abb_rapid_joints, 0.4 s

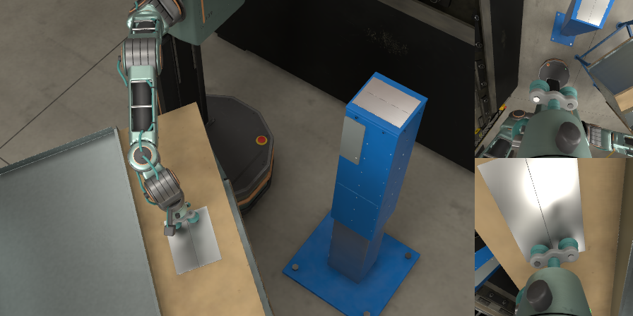R joints 135 37 -34 60 -30 -64 15, 529 -654 1097, 11 15 -98, -58 -79 -19, 40. L joints 165 3 15 73 -64 -97 77, 460 127 1422, 0 0 -100, 0 -100 0, 40. Torso joints 721. Camera 1237 -1261 2709, -37 43 -82, 79 61 -3
T_ROB_R: MoveAbsJ [135.5,37.1,-34.3,60.3,-30.4,-63.6,15.0], vmax, fine, tool0;
T_ROB_R: g_MoveTo 40.0;
T_ROB_L: MoveAbsJ [164.7,2.9,14.6,72.6,-63.8,-97.4,77.1], vmax, fine, tool0;
T_ROB_L: g_MoveTo 40.0;
Set_torso [721.2];

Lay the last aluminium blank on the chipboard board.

T_ROB_R: MoveAbsJ [140.9,28.7,-35.1,68.7,-30.5,-62.7,16.3], vmax, fine, tool0;
T_ROB_L: MoveAbsJ [164.6,3.0,14.6,72.5,-63.9,-97.4,77.1], vmax, fine, tool0;
